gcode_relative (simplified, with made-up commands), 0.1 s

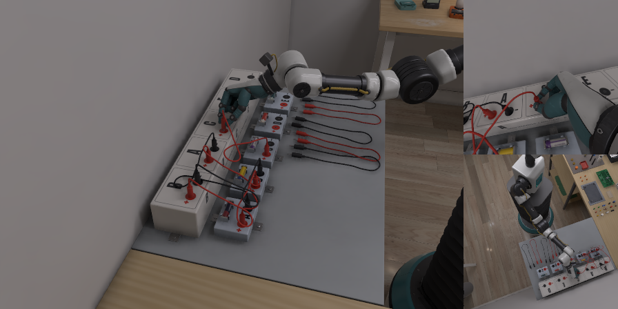R 768 -401 935, 61 37 -70, 50 -86 -2, 1, tips 16 36 124, 16 58 126, 6 45 64, -10 43 56, -22 42 51. Base. Camera 1049 501 1576, -24 -74 -63, -95 33 -2

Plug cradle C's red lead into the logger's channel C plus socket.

G91 G1 X-0.4 Y0.7 Z-0.4 A-0.5 B0.1 C-4.1 S0.0
M100 (thumb) 0.1 2.3 -1.2
M100 (index) 0.0 -3.0 -1.2
